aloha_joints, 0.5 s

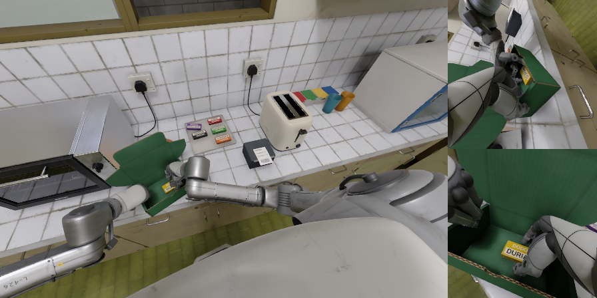R joints 18 17 -55 109 7 -64 60, 501 58 22, -9 37 -93, 97 26 0, 33, tips 13 17 134, 16 84 136, 7 47 79, -11 43 71. L joints 34 65 -85 129 -8 -42 28, 468 177 63, 48 15 -87, -30 96 0, 0, tips 17 -38 134, 18 -58 135, 7 -49 67, -12 -47 60. Torso joints 847. Base. Head -23 53. Camera 123 -27 693, 55 -24 -80, -39 -92 0
[0.587, 1.129, -1.485, 2.258, -0.138, -0.725, 0.489, 0.00, 0.017, -0.038, 0.134, 0.018, -0.058, 0.135, 0.007, -0.049, 0.067, -0.012, -0.047, 0.060, 0.312, 0.304, -0.964, 1.903, 0.130, -1.113, 1.042, 0.31, 0.013, 0.017, 0.134, 0.016, 0.084, 0.136, 0.007, 0.047, 0.079, -0.011, 0.043, 0.071, 0.847, 0.000, 0.000, 0.000, -0.401, 0.921]

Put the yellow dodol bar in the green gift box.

[0.586, 1.127, -1.485, 2.256, -0.138, -0.726, 0.488, 0.00, 0.016, -0.062, 0.125, 0.022, -0.038, 0.126, 0.007, -0.049, 0.067, -0.012, -0.047, 0.060, 0.350, 0.347, -0.926, 2.083, 0.188, -1.281, 1.061, 0.31, 0.013, 0.018, 0.134, 0.016, 0.084, 0.136, 0.007, 0.047, 0.080, -0.011, 0.043, 0.071, 0.848, 0.000, 0.000, 0.000, -0.400, 0.921]
